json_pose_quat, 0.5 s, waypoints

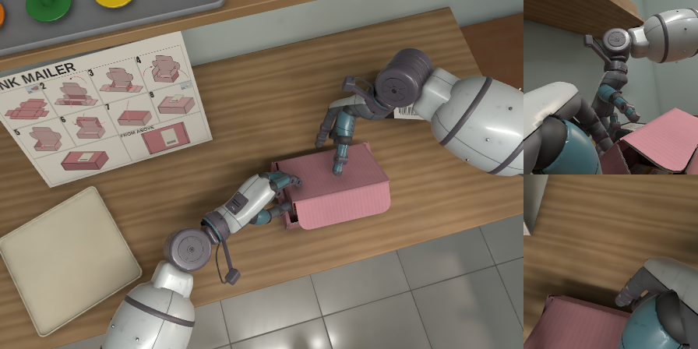R 867 -25 124, -58 48 -66, 73 -6 -68, 80, tips 21 -10 153, 21 126 154, 9 54 93. L 798 92 132, 3 -73 -69, -60 54 -59, 22, tips 21 -29 154, 22 -89 155, 9 -54 92. Camera 619 225 1007, 26 -10 -96, -29 -96 2
{"right": {"position": [0.867, -0.025, 0.124], "rotation": [0.403, -0.721, -0.556, 0.090], "gripper": 0.080, "thumb": [0.021, -0.010, 0.153], "index": [0.021, 0.126, 0.154], "middle": [0.009, 0.054, 0.093]}, "left": {"position": [0.798, 0.092, 0.132], "rotation": [0.113, 0.296, -0.870, 0.379], "gripper": 0.022, "thumb": [0.021, -0.029, 0.154], "index": [0.022, -0.089, 0.155], "middle": [0.009, -0.054, 0.092]}}

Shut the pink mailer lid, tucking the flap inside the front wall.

{"right": {"position": [0.859, -0.024, 0.108], "thumb": [0.021, -0.011, 0.153]}, "left": {"position": [0.798, 0.109, 0.150], "rotation": [0.094, 0.290, -0.876, 0.373], "gripper": 0.021, "thumb": [0.021, -0.030, 0.153], "index": [0.022, -0.087, 0.155]}}
